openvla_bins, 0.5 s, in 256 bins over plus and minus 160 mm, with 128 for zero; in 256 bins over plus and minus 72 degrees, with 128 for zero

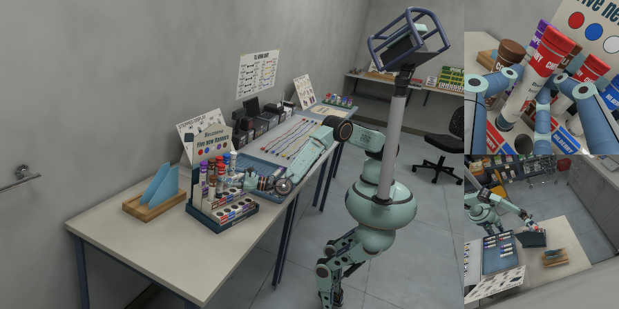R -39 90 1390, -97 -18 14, 20 -39 90, 18, tips 0 -30 148, 7 7 148, -8 7 147. Base. Camera 853, 11 -90 -41

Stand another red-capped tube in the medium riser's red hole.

126 151 140 129 128 128 6 128 128 128 128 128 128 128 128 128 128 128 128
